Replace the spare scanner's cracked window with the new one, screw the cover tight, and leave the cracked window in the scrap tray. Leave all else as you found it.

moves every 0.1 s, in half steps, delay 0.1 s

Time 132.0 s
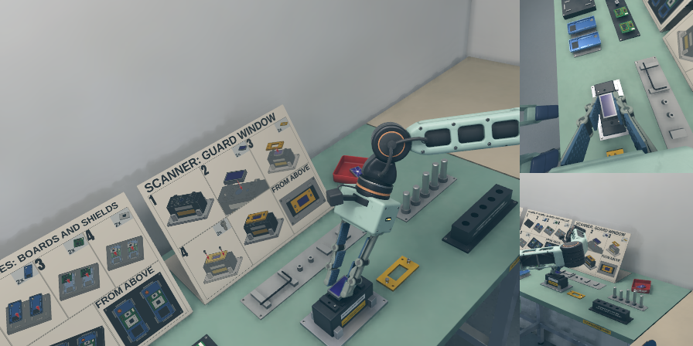C535 R514672393459584465436500577029e628607398

R500510500
R500510500
R500510500
R500508500
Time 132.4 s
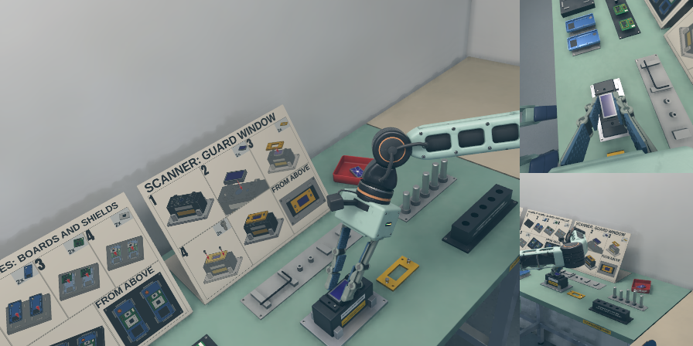C535 R514674393459584466436500577029e628608398

R500508500
R500506500
R500500500
hold
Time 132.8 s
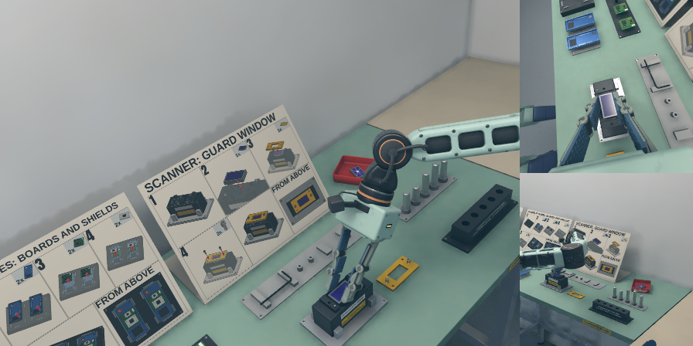C535 R514675393458584466436500577029e628608398

hold
hold
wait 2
R500500500500500500515
hold
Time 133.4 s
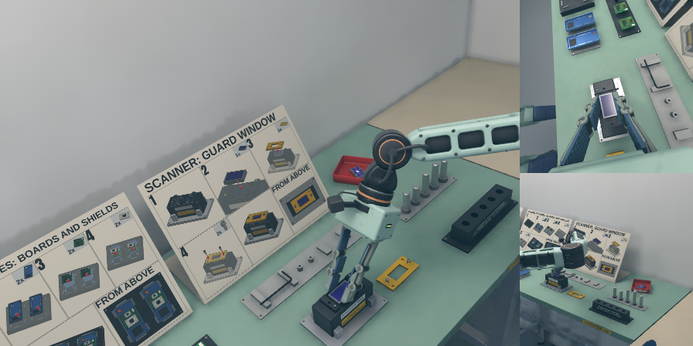C535 R514675393459584466436500577029e628608398

hold
hold
R500498500
R500488500
